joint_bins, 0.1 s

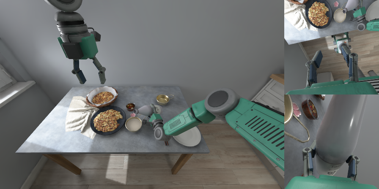R joints 79 4 35 80 -20 73 -97, 631 -56 105, 95 28 -12, 22 -38 90, 70. L joints 151 24 45 109 -40 -70 53, 427 170 488, 0 0 -100, 0 -100 0, 56. Torso joints 412. Base. Head 0 40. Camera 130 1 675, 76 0 -65, 0 -100 0

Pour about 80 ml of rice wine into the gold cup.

128 129 128 128 128 128 128 143 128 128 128 128 128 128 128 124 128 128 128 128 128 128
